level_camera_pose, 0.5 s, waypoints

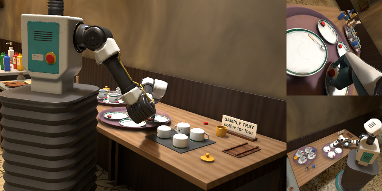R 59 493 1647, 20 97 16, -63 0 77, 21, tips 15 22 125, 15 73 126, 7 44 70, -10 40 64, -21 39 57. Base. Camera 1320, 1 22 98, 100 -5 0
R515623662520597516437500577021t500500500i500500500m500500500r500500500l500500500 B500500500

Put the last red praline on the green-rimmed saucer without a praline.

R516605662520597516437500577024t500496500i500503500m499499504r500500502l500500502
